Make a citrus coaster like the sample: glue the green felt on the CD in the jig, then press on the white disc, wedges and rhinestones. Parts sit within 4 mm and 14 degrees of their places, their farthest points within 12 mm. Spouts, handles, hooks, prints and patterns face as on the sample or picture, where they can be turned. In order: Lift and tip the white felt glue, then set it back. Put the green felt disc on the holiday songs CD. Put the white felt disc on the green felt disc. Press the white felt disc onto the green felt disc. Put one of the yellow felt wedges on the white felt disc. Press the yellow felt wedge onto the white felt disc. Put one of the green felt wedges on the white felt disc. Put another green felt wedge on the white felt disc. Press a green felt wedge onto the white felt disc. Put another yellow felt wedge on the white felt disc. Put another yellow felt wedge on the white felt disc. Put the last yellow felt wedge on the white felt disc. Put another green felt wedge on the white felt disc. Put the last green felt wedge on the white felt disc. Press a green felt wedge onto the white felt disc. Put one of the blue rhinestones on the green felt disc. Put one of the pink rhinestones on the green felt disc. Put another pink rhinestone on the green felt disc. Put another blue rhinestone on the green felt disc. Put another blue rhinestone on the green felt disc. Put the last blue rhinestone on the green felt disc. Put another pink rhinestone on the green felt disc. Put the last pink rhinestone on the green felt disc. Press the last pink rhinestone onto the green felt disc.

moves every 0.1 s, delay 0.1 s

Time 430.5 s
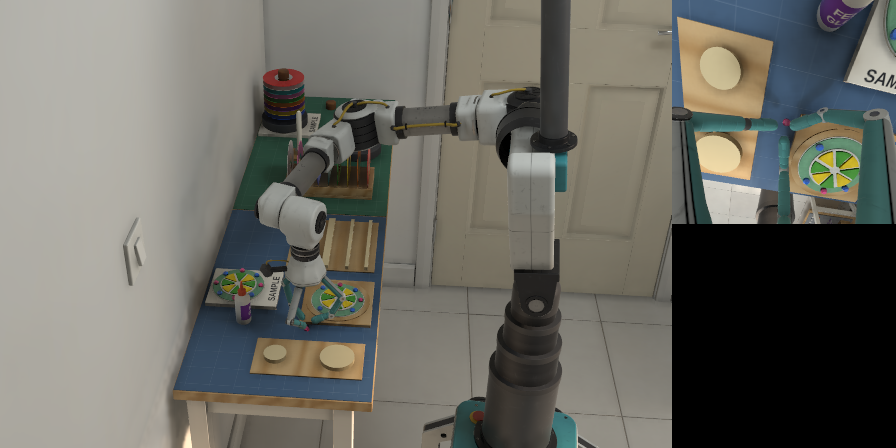C534 R480832645500600500536500593019t500484668i513508668m486508667e510751729

R501499500500482500500
R501499500500486500500
R501499500500491500500
hold
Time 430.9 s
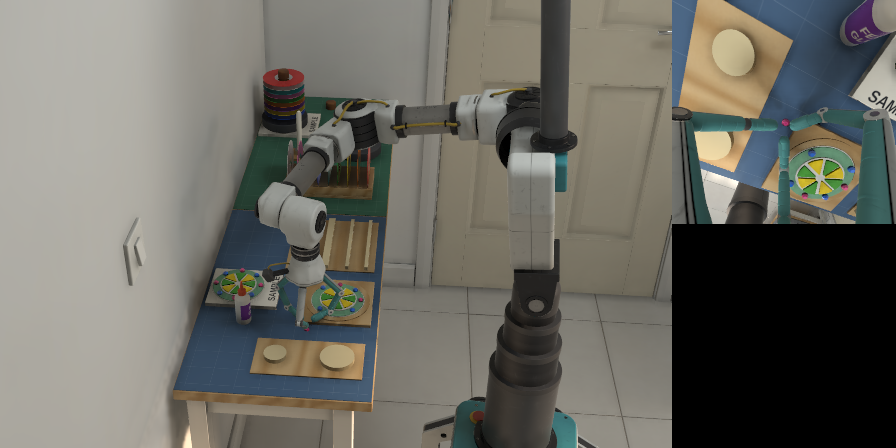C534 R480832645500600500515500599019t500484668i513508668m486508667e510750729

hold
hold
R500502498503500500500
R500505498505500500500
R499508497507500499500
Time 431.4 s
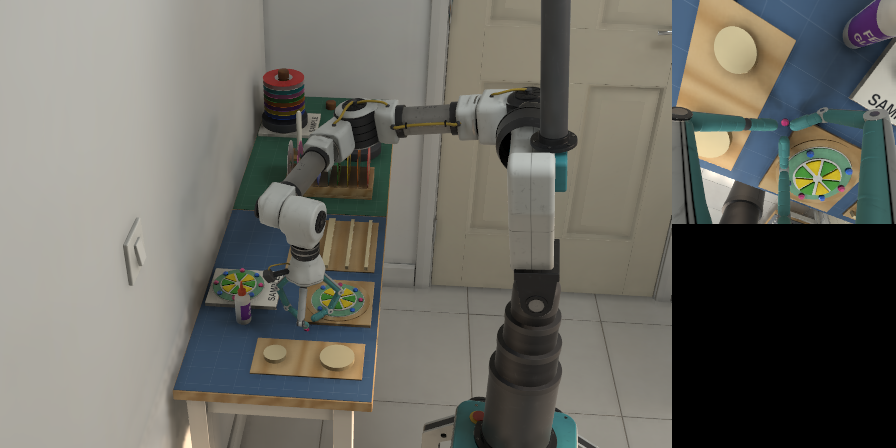C534 R480832646500600500512500599019t500484667i513508668m486508667e509750728

R499510498506500499500
R500510498504499500500
R501509500
R501505500
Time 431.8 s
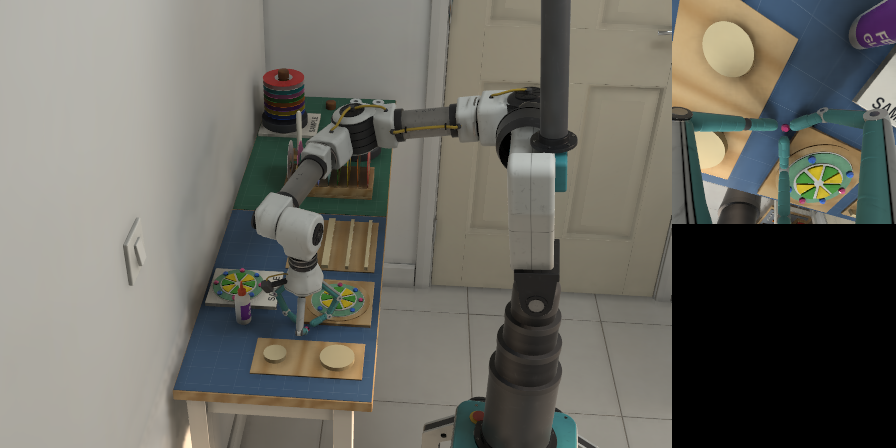C534 R479836645501600508512492599019t500484668i513508668m486508667e508751723

hold
hold
Rt500504500i496497500m504497500
hold
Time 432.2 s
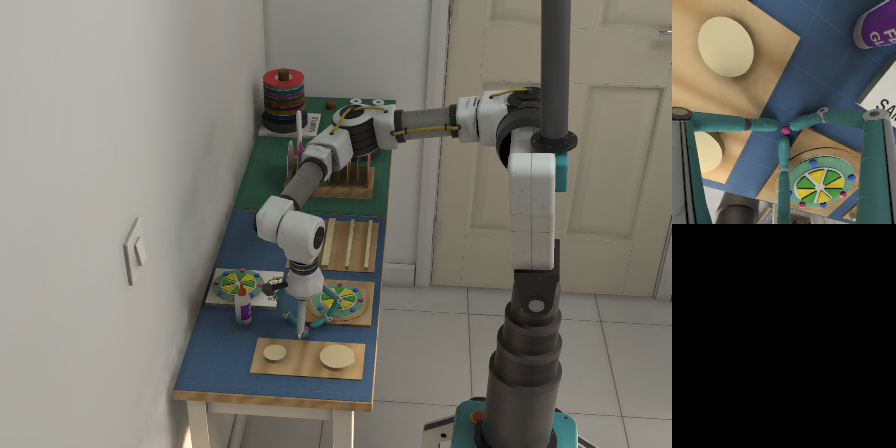C534 R479837646501600508511492599019t500484667i513508668m486508667e508751723

Rt500504501i496497500m504497500
Rt500504501i496498500m504498500
Rt500504501i499500500m500501500
Rt500505501m500501500
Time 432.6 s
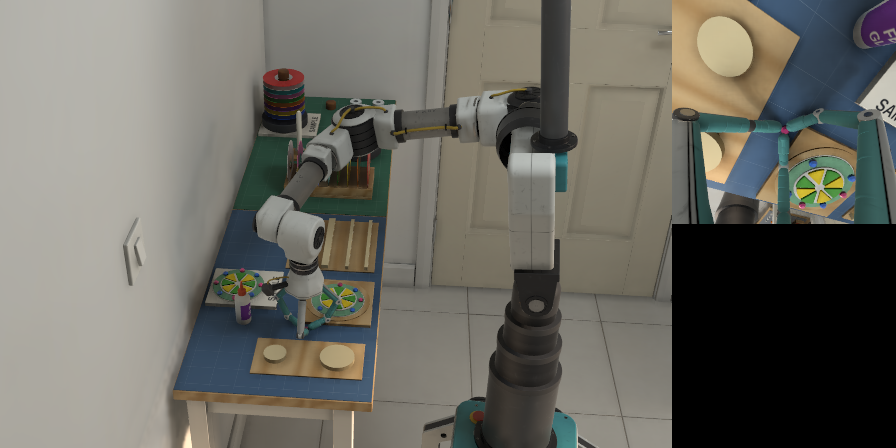C534 R479837646501600508512492599008t500491667i510505668m490505668e508751723

Rt500505500
Rt500500499m501500500
Rt500502497i494497496m505497497
Rt500503497i493496496m506496497
Ri494497497
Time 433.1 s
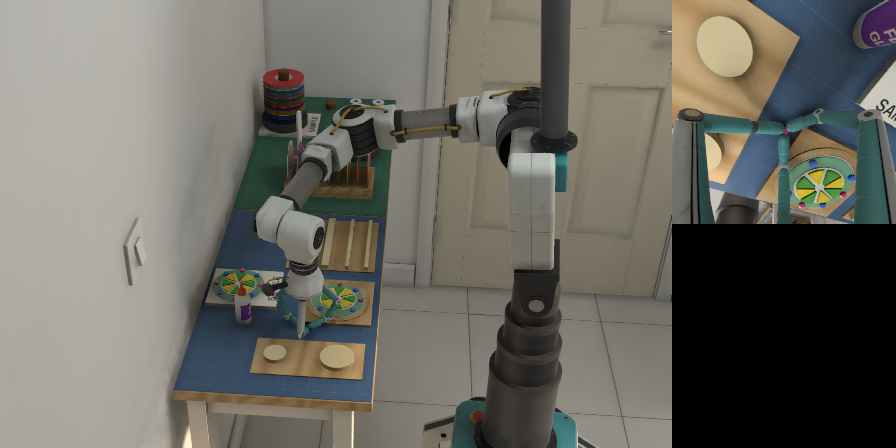C534 R479837646501600508512492599006t500494666i510505667m490505667e508751723

Rt500502500m506498498
Ri493497497
Rt500503499m507498497
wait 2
R501491498i491496496m508497496
R503482499
R514475506498501500500t500505498i490495495m509496495
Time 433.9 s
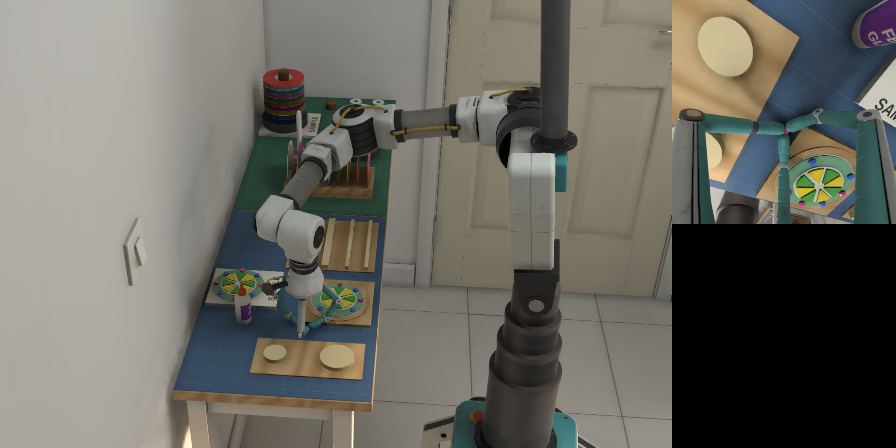C534 R479836646501600508512492599005t500494667i509505668m491506667e508751723

R527476515497501500500t500506497i490495494m510496495
R538484523495501500500i489495493m511495494
R541494524495501500500t500507496i488494492m511495493
R531505517496501500500m512494493
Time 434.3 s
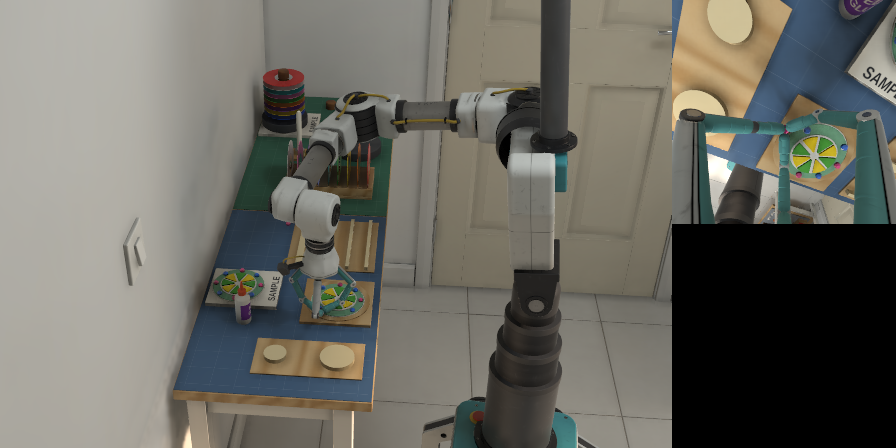C534 R489829651500600503513497599005t500494667i509505668m491506667e510748732

R517513509t500508495i487493491m513494492
R506515502
R502512499t500509494i485492490m514493491
R501506499
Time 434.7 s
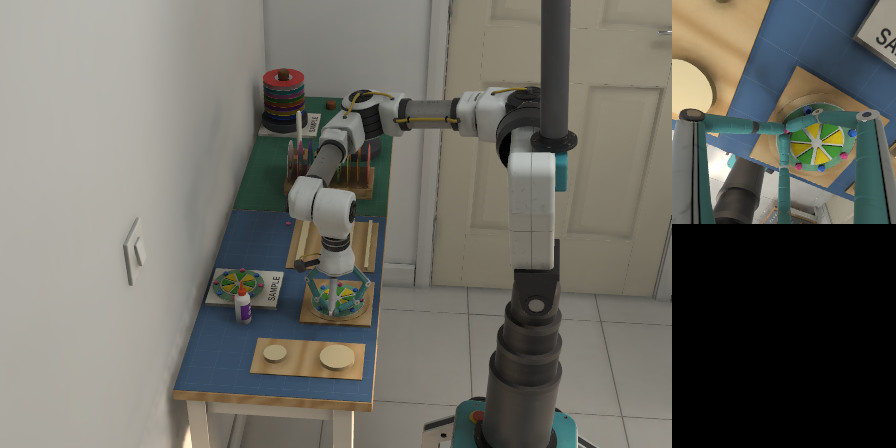C534 R495833655500600500513500599005t500494667i509505668m491506667e514751741

Rt500510494i484491489m516492490
hold
R500501499t500511493i482491488m517491489
hold
Rt500509495i486492491m514493492
Rt500503498i495497497m505497497
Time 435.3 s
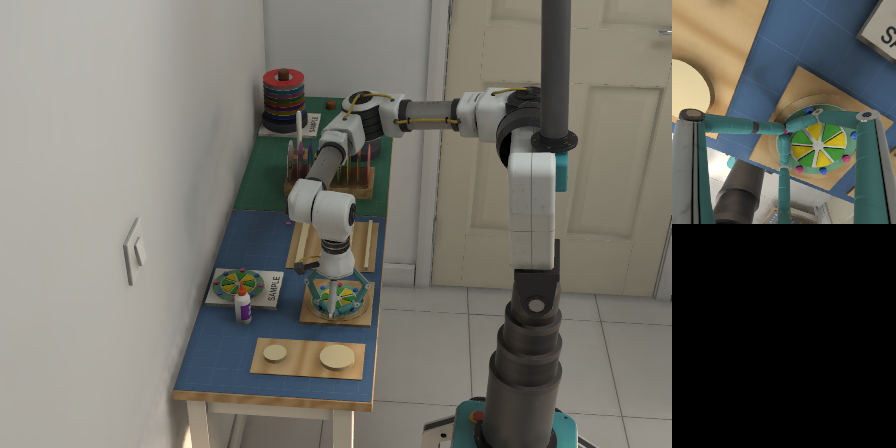C534 R495834654500600501513499599005t500495666i509505668m491506667e514752740

Rt500499500i500500501m500500501
Rt500498500i501501500m499501500
Rt500498500i502501500m498501500
hold
R501499499t500499500
R501494499i499500500m501500500
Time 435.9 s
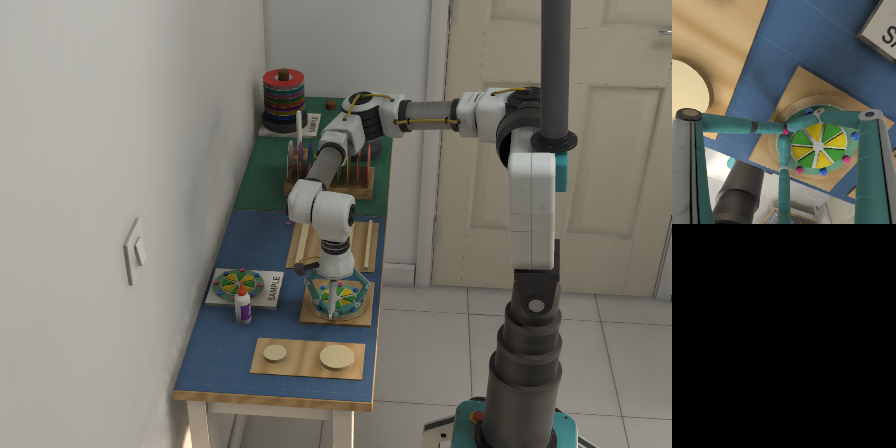C534 R495834654500600501513499599009t500493666i511506668m489507667e514752740

R501490500501500500500m502499500
R501490504505500500500t500498500
R502495507510500499500t500497501
R502502506509500499500
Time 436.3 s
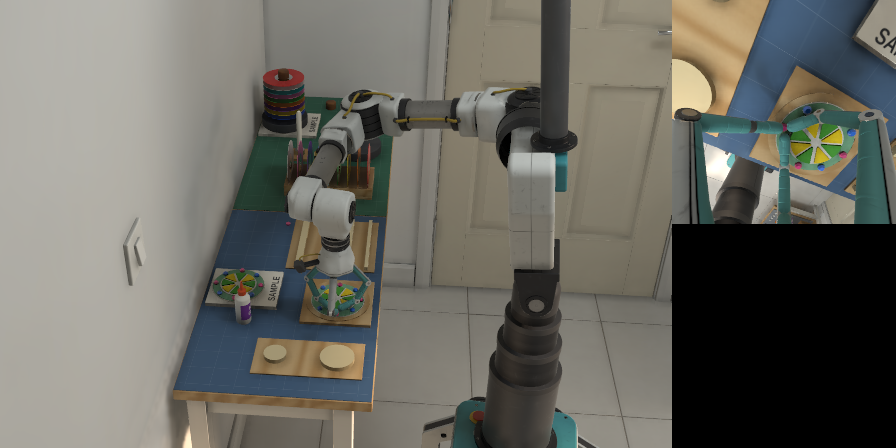C534 R495832655500600502513498599008t500491666i510506667m490506667e513750740

R502506502
R501505500
R501502500
R501497500t500499502
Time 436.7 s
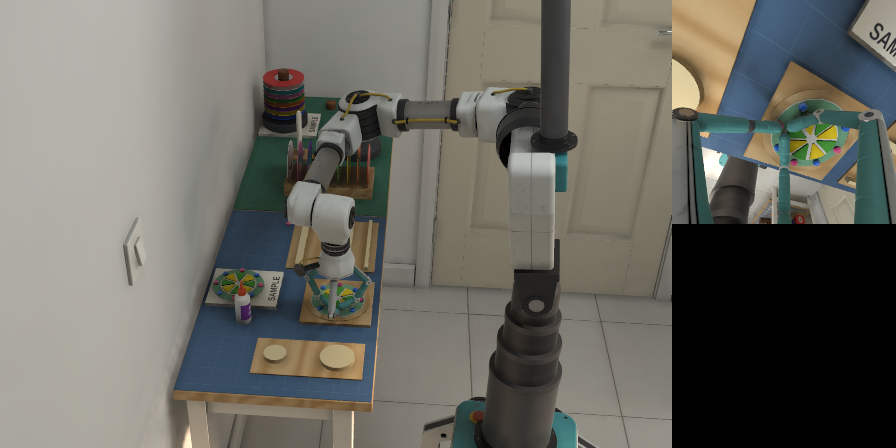C534 R496833657501599510513490599009t500490666i510506667m491506667e512749736

R501493500
R501493500t500499502
hold
hold
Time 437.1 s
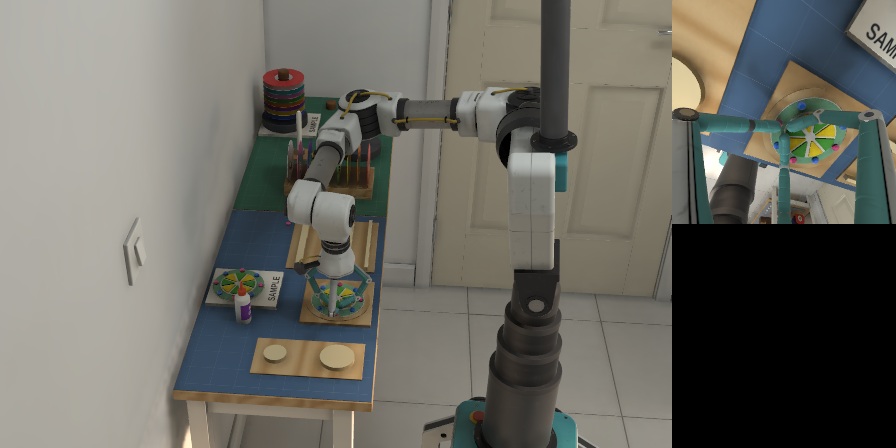C534 R496831657501599510513490599010t500489668i510506667m491506667e512748737

Rt500500499
hold
R500498500t500498499i502501500m497501500
R499493504500499500500t500495500i504502500m496502500
R496489511500498500500
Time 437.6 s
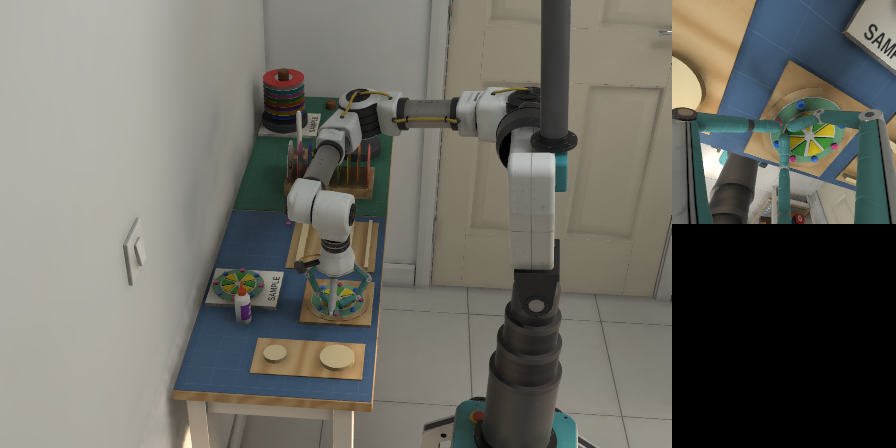C534 R496831658501599510513490599012t500488667i511506668m489507667e512748737

R491490528499495500500
R485495545498492499500
R482498557498490499500
R481499560498490499500e526492548
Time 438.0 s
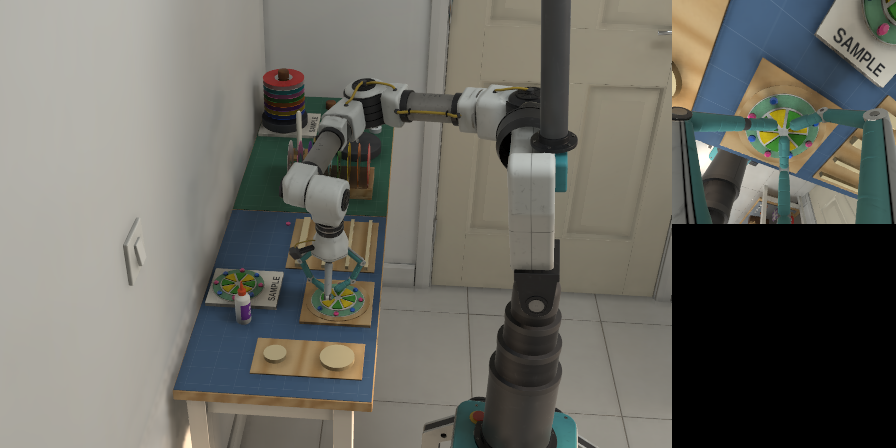C534 R492828669501600509506491599019t500484667i514508668m487508667e515746745

R481499559499490500500
R480499559499490500500
R480500559498489500500
R480500560498489499500
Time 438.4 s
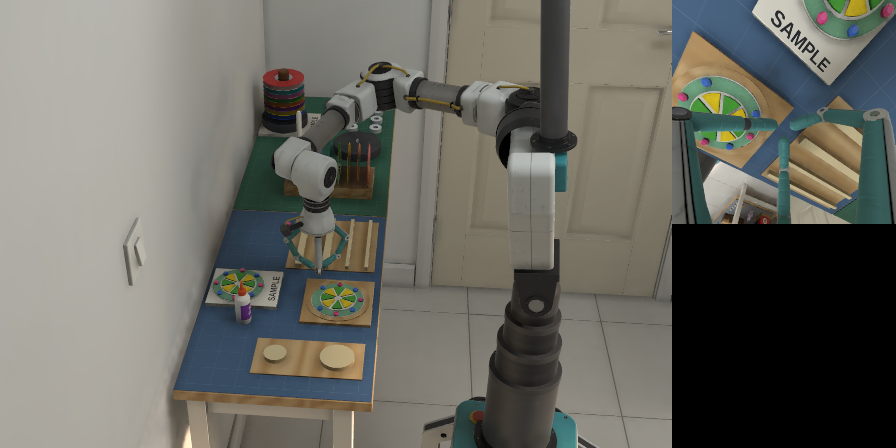C534 R485828692501600506493494600019t500484667i514508668m487508667e525743762

R481499560499489500500
R480499559499490500500
R480499559499490500500
R481499559498489500500
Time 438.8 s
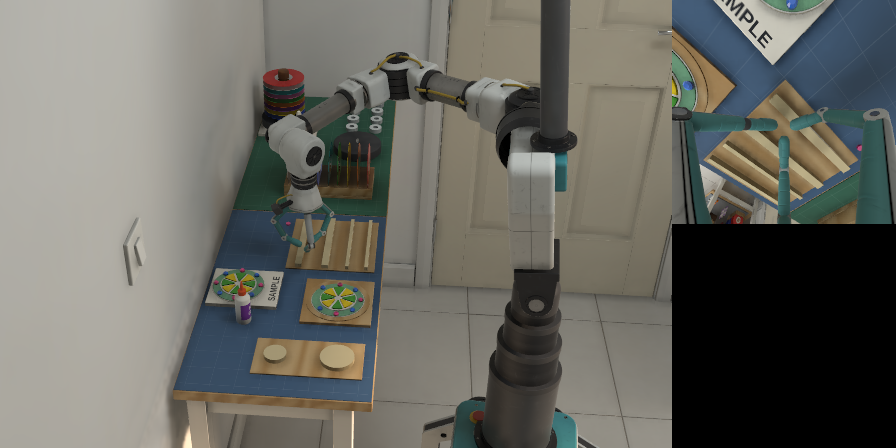C534 R477829714501600504479496598019t500484667i514508668m487508667e536742774

R481499559498489500500
R481499559498489500500
R482501555499490500500e514498510
R484503549499491501500
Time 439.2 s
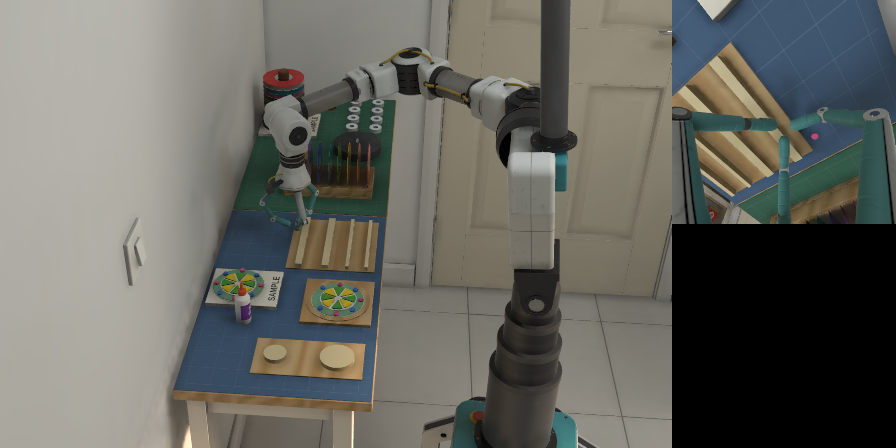C534 R470829736501600501466499594019t500484667i514508668m487508667e544742781

R489507533500494501500
R495511517
R499509505
hold
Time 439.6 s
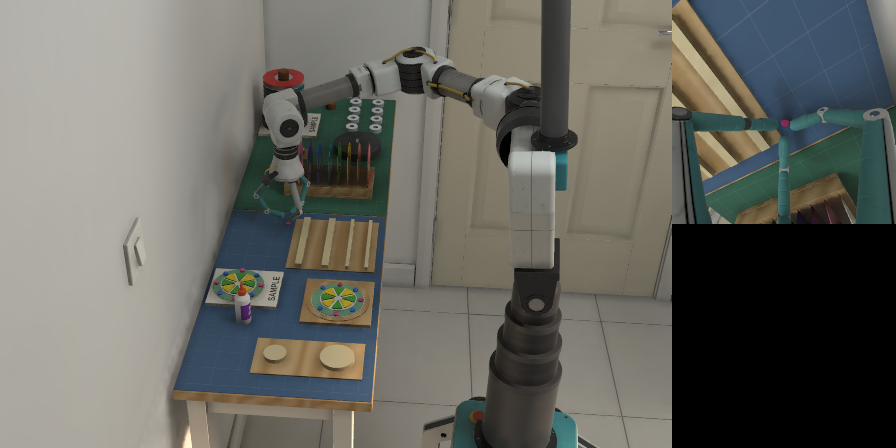C534 R466832747500600500460500592019t500484667i514508668m487508667e547742782

hold
R501499498
hold
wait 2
R500504499499498500500
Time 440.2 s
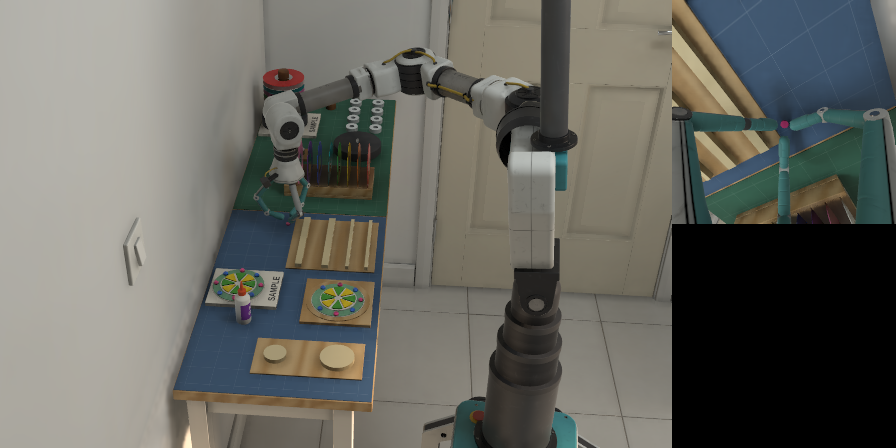C534 R466833747500600501460499592019t500484667i514508668m487508667e547743782

R500510500499497500500
R500512500
R501510499
R501505499
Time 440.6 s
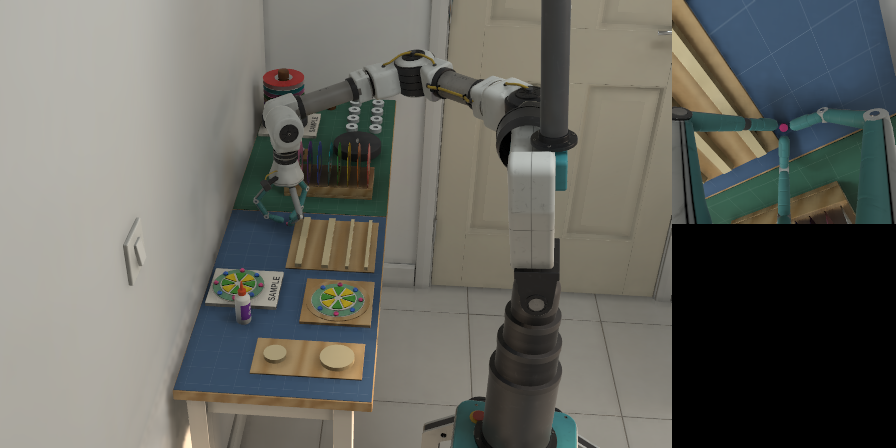C534 R466836748500600500458500591019t500484667i514508668m487508667e547744782

hold
hold
Rt500503500i497499500m502499500
Rt500505500i496498500m504497500
Ri496498500
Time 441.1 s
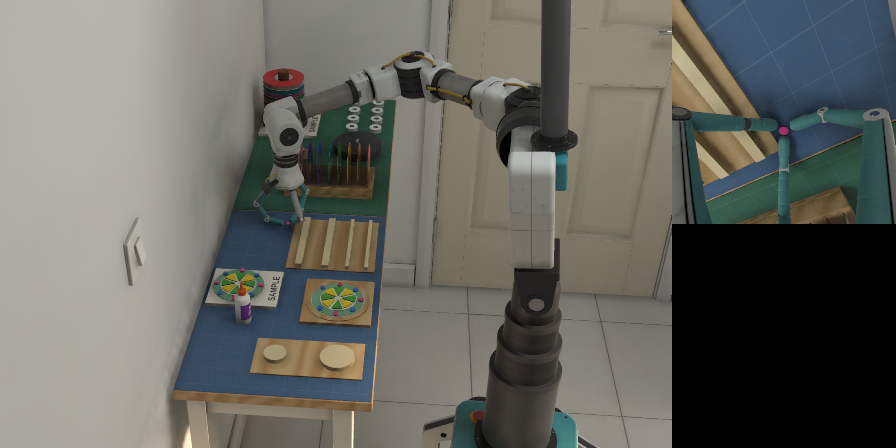C534 R466838748500600500458500591018t500484667i513508668m487508667e547745782

Rt500505500i496497500m504498500
Rt500505500i496497500m504498500
Rt500500499i499499499m501500500
Rt500499499
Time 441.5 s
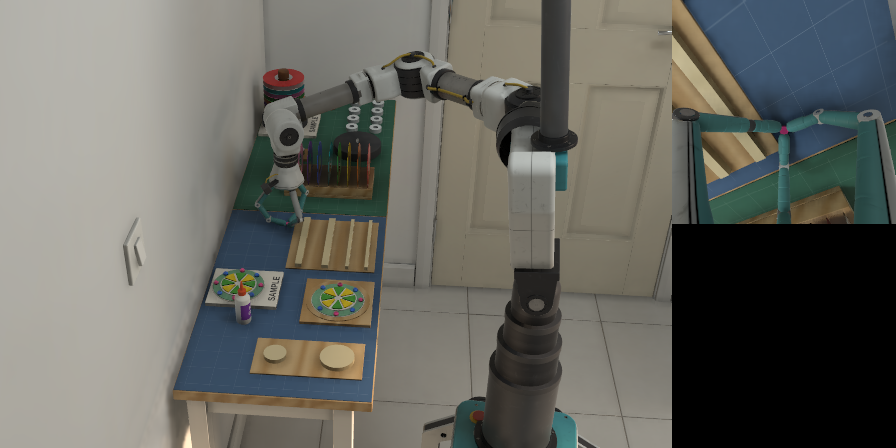C534 R466837748500600500458500591008t500490668i509505668m491506668e547745782

hold
Ri499500499
hold
Rm500499499
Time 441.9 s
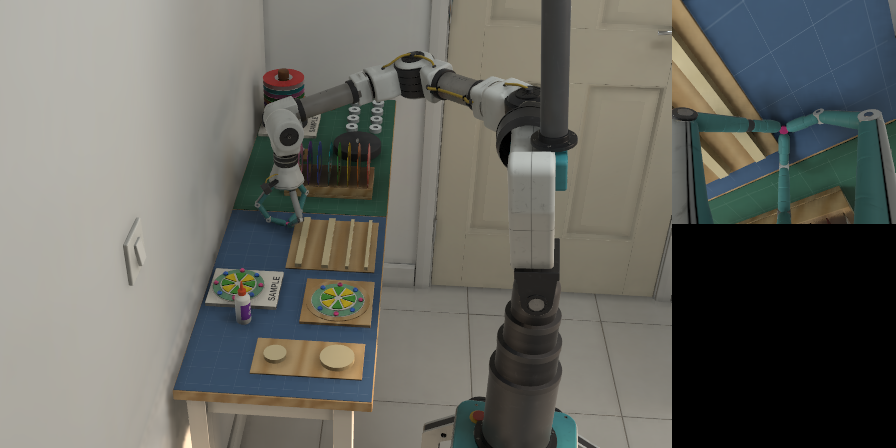C534 R466838748500600500458500591009t500488667i510505667m491506668e547745782

hold
R501497499
R501489499
R501480496
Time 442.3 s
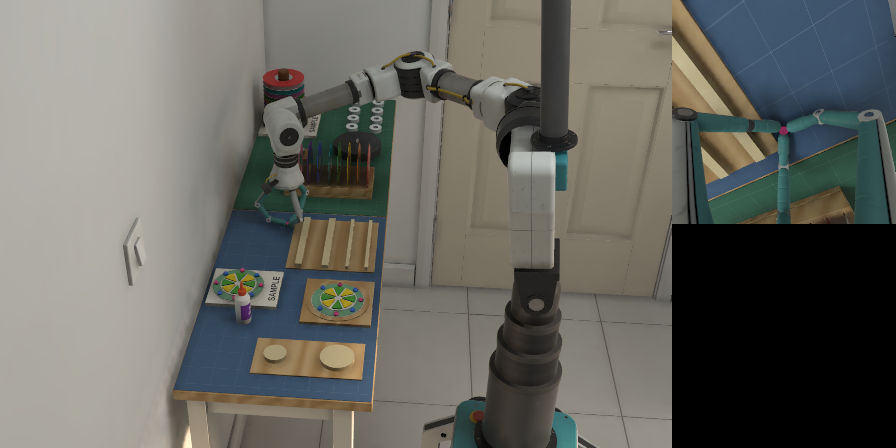C534 R466838748500600500458500591010t500488667i509506667m490505667e547745782

R503474483500497500500
R505475467500495500500
R507483451500493500500
R509491442500492500500
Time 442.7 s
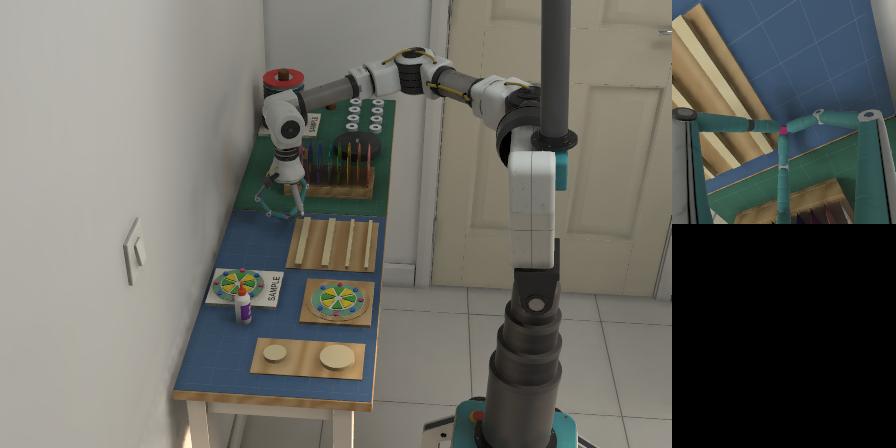C534 R467830743500600499455500589010t500488667i509506667m490505667e546742782

R510497437500491500500
R510499437500490500500e477500481
R510499437500490500500
R510499437500490500500
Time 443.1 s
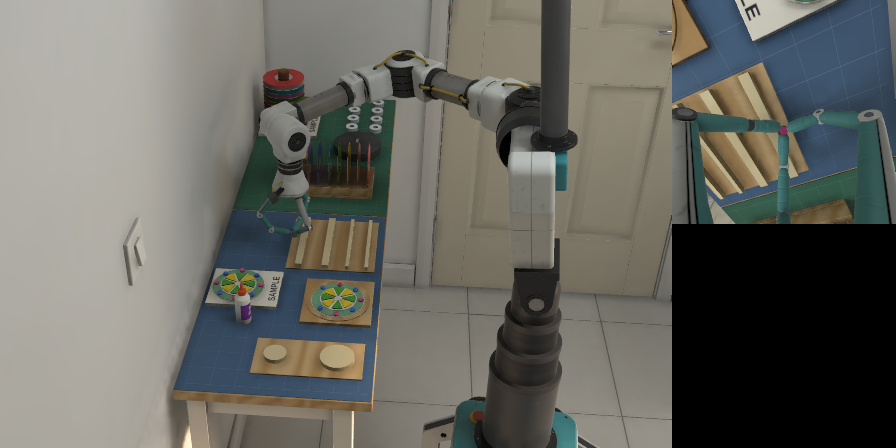C534 R470828721500600500445500584010t500488667i509506667m490505667e539742776

R511499437500491500500
R511499437500491500500
R511499437500491500500
R510499437500490500500
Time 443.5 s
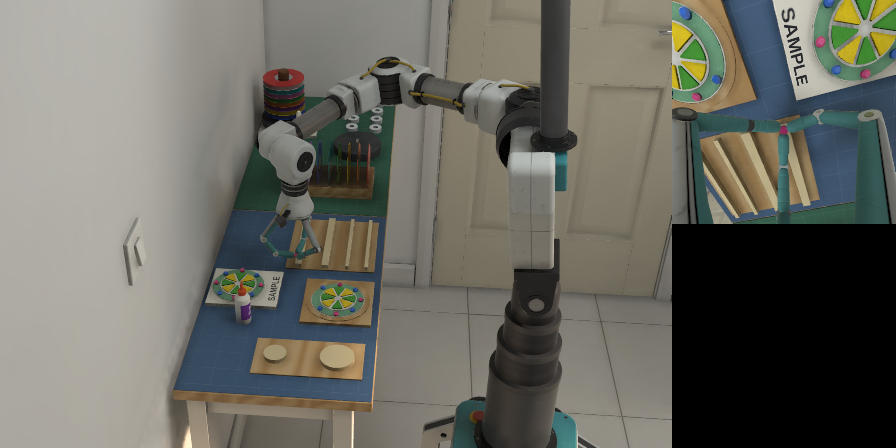C534 R473828698500600500436500576010t500488667i509506667m490505667e529742766

R510499438499490500500
R510499438499491500500
R511500438499491500500
R511500438500491500500
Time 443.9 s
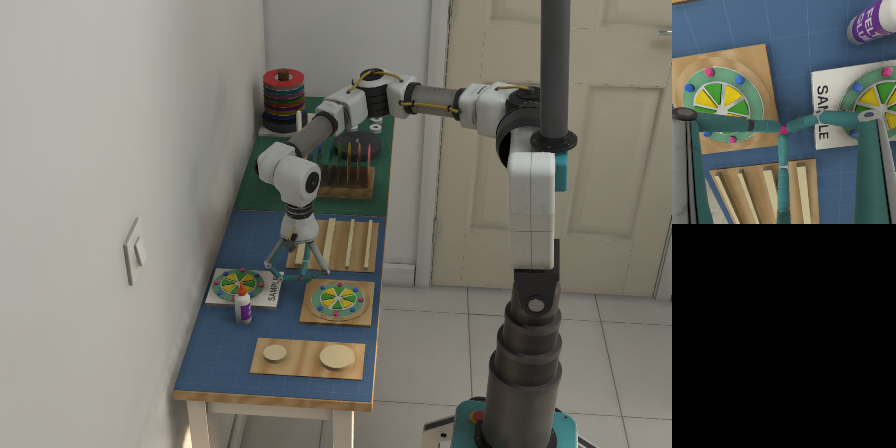C534 R476828675500600500427500568010t500488667i509506667m490505667e519744753

R509502444500492500500
R508505453500493500500i500499500
R505511471
R503514486
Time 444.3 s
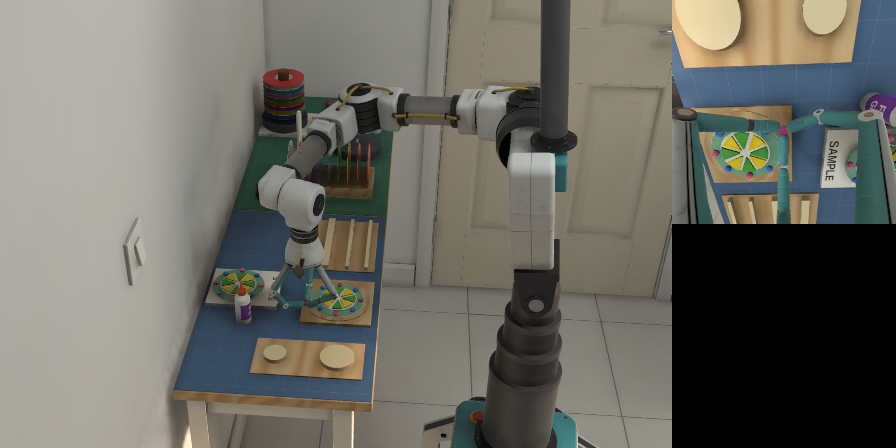C534 R479829655500600500420500560010t500488667i509506667m490505667e511746737

R501514497500499501500
R501511500i499500500m501500499
R501507500
R501502499500500500500m501500500
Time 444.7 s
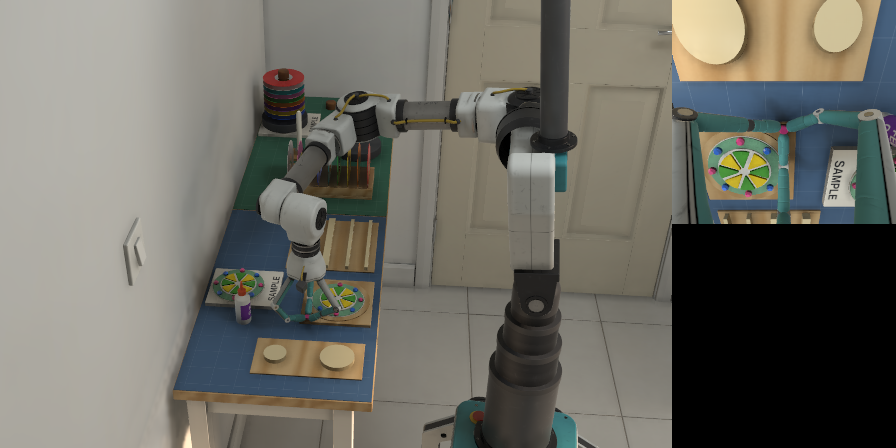C534 R480834651500600500419500558010t500488667i510505667m490505667e511749734

hold
hold
hold
Ri500499500m500500499
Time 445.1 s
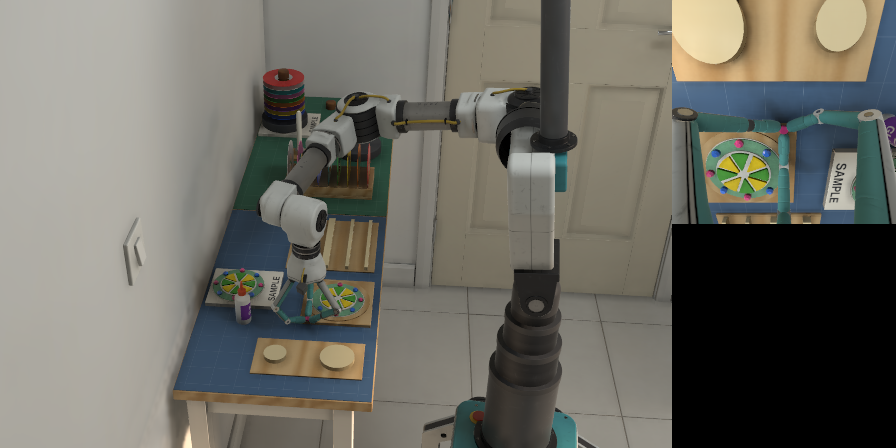C534 R480835651500600500419500558010t500488667i510505668m490505667e511749734

Rt500499500i501501500m499500500
Rt500498500i502501500m498501500
Rt500497500i502502500m498501500
Rt500495500i505503500m496503500
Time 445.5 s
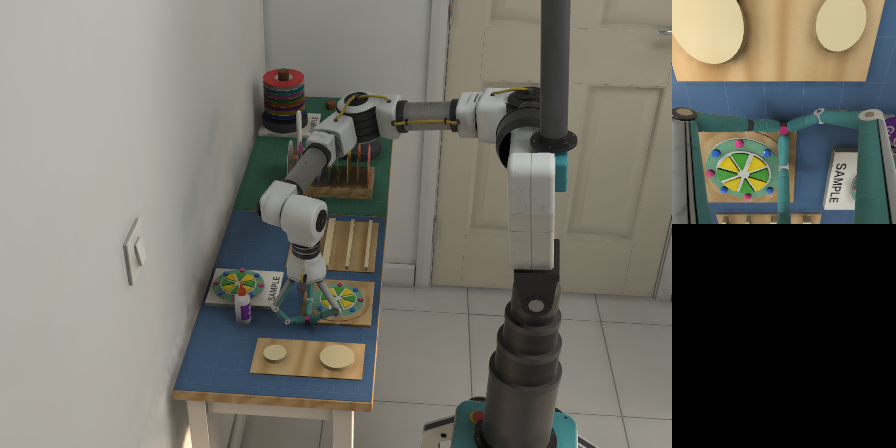C534 R480835651500600500419500558012t500487667i511506668m490506667e511749734

Rm496503500
hold
hold
hold
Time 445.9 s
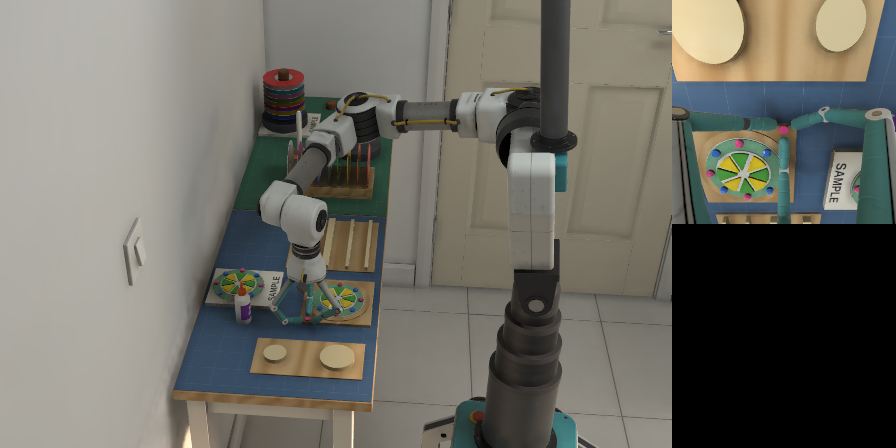C534 R480835651500600500419500558022t500482667i515509668m485509667e511749734

Rt500499501
hold
Rt500499500
hold
R500500498
R500500494
R500499491
R500499489
R500499488
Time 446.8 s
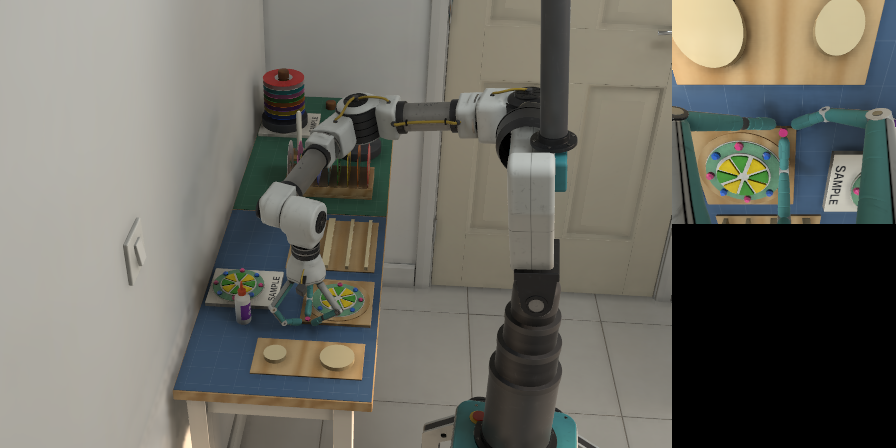C534 R480835650500600500419500558023t500481667i516509668m485509667e510749733

R500499488
R500498489
R500495489
R500492492
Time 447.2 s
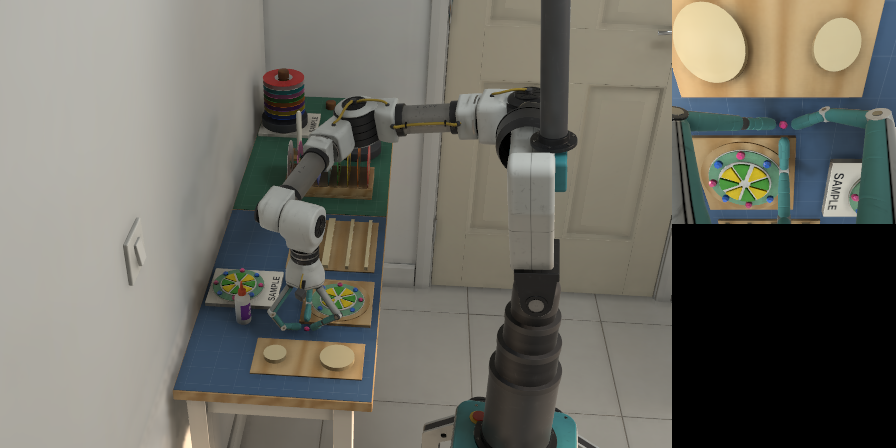C534 R479835646500600500419500558023t500481667i516509668m485509667e509749729

R500488495
R500489498
R501492499
R501497499
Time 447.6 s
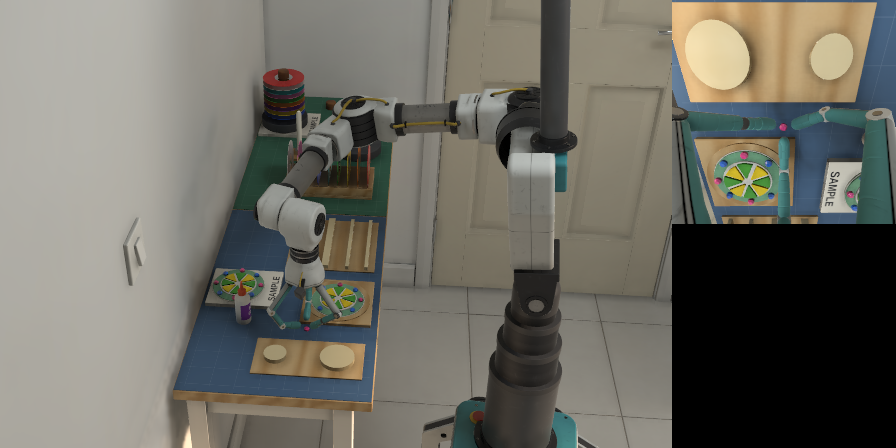C534 R479832644500600500419500558023t500481667i516509668m485509667e509748727

hold
hold
R501499499501506500500i499499499
R501499499501513500500t500505498i494497497m505497498
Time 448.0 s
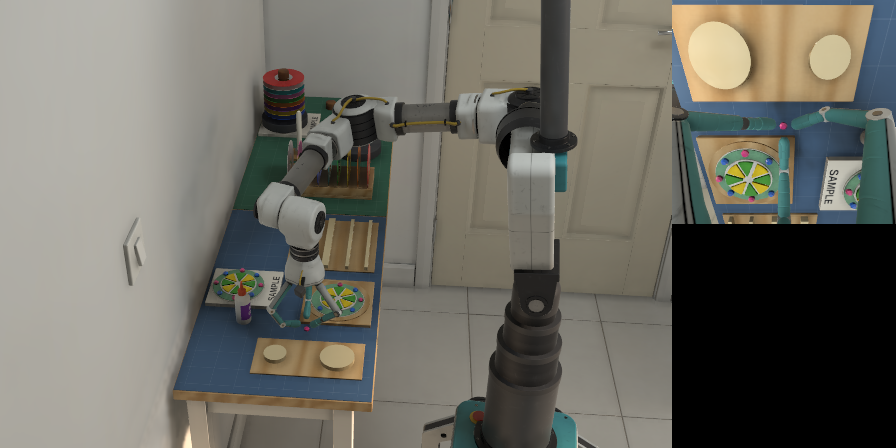C534 R479831644500600500419500558023t500481667i516509668m485509667e509747728

R501500499502519500500t500502500i498499500m501499500
R501500500502521500500t500504498i496498498m504498498
R501500500503522500500t500499501i502501501m499501501
R501500500503523501500i502501501
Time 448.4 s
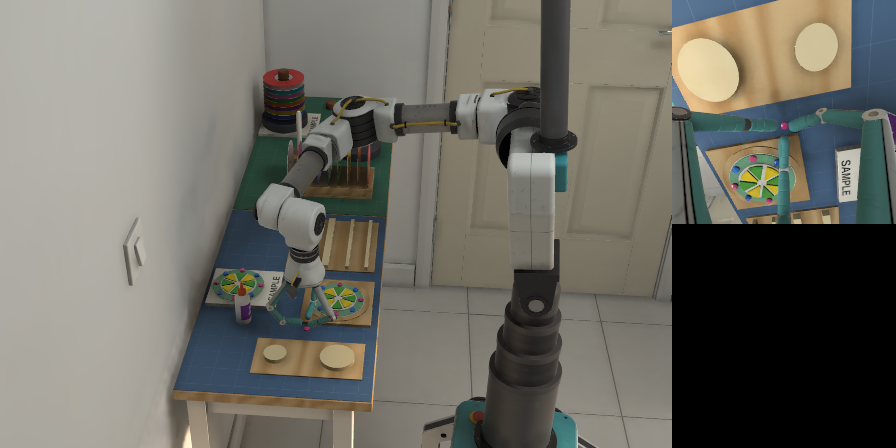C534 R479832644500600502435499576015t500485666i511507666m488507666e508748726

R501500500502523501500t500499502m498501502
R501500500502523501500
R501499500502522501500
R501499500503522501500
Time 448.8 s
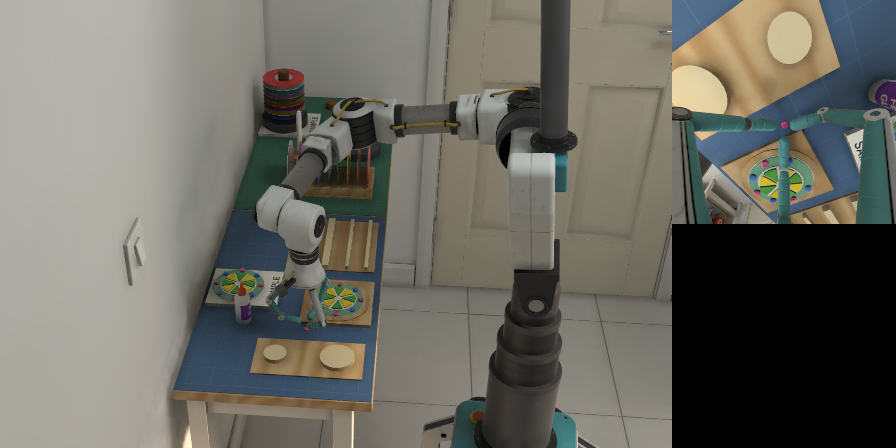C534 R479832645500600505459496591019t500484668i514508667m486508667e508748725

R501500499503522501500
R501500499503523501500
R501500500503523502500e499498495
R501500500502522502500
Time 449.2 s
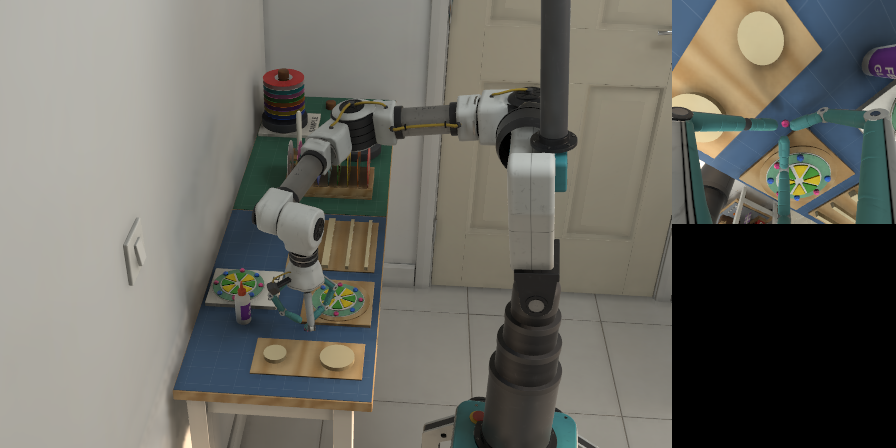C534 R480832645501600508487492599019t500484668i514508667m486508668e508748723

R500499500502518502500
R501500500502515501500
R501499499501509501500
R501499499
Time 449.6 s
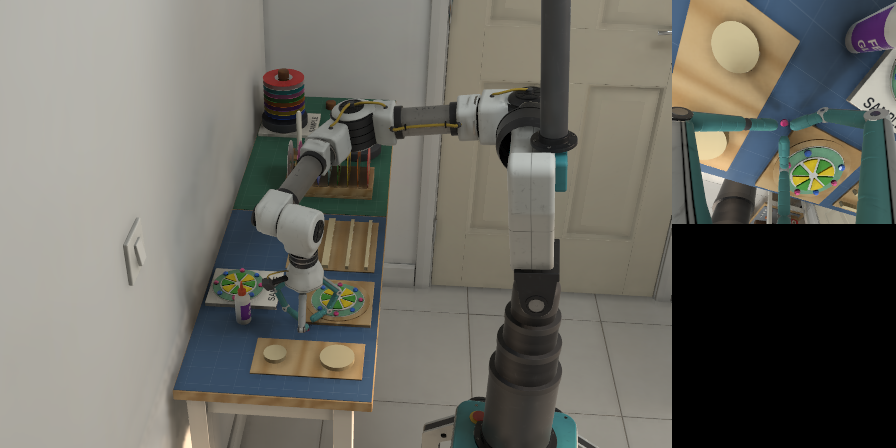C534 R480832646501599510510490599019t500484668i514508667m486508668e507748722

hold
hold
R501505499499501500500
R502511499498503501500
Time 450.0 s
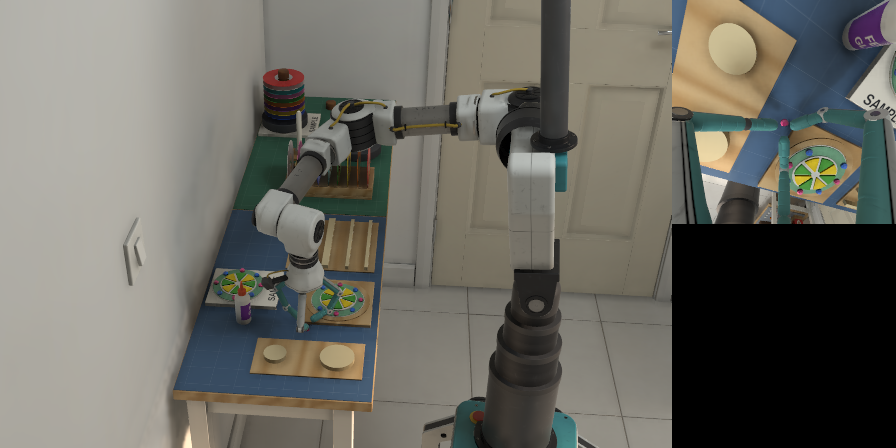C534 R480832646501599510512490599019t500484668i514508667m486508668e507748722

R502514500
R501511500
R500507499
hold
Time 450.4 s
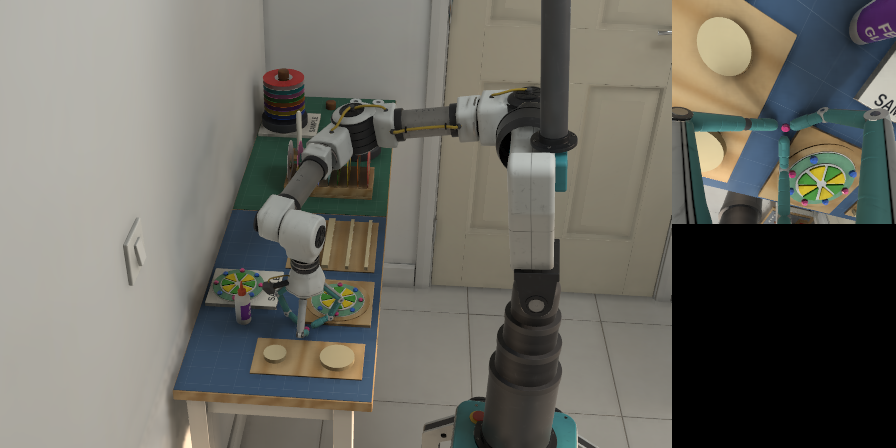C534 R480837646500600508514492599019t500484668i514508667m486508668e508750723

hold
R501500500
hold
Rt500502501i498499500m502498500
Rt500504500i496498500m504497500
Rt500505500m504497500
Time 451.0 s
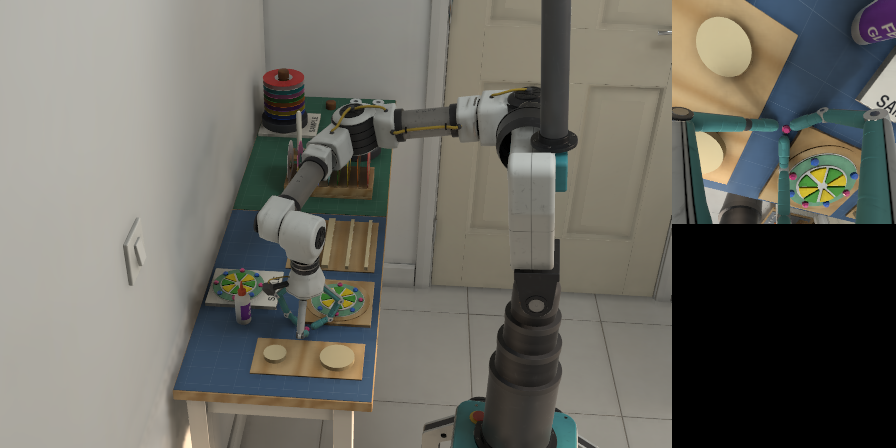C534 R480837646500600508514492599016t500486667i513508667m487507668e508751723

Rt500505500i496497500m505498500
Rt500504500i496497500m505498500
Rt500504500i500500501m501500500
Rt500501500i499500499m501500499
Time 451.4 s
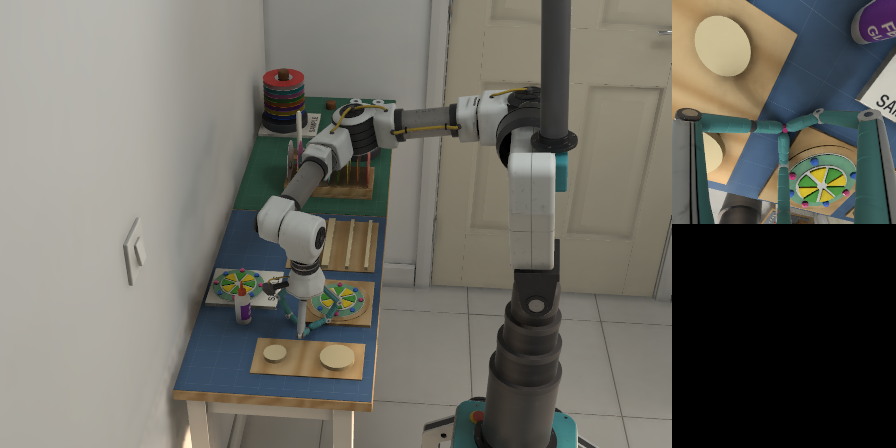C534 R480837646500600508514492599007t500492667i510505668m491505668e508751723

Rt500503497i494497496m506497496
Rt500503498
hold
Ri493497497m507497497
Rt500503499
Rt500504498i491496496m508496496
Ri490496495m509496495
R501498499
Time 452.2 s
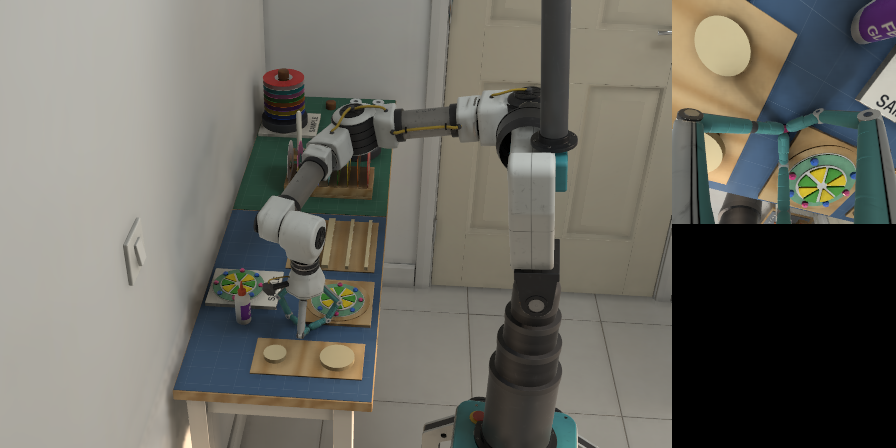C534 R480837646500600508514492599005t500493666i510505667m491504667e508751723

R501492499t500505497i489495494m511495494
R501483499500502500500t500506497i488495493m512495494
R501476505499512501500
R502474511499523502500t500507496i487494492m514495492
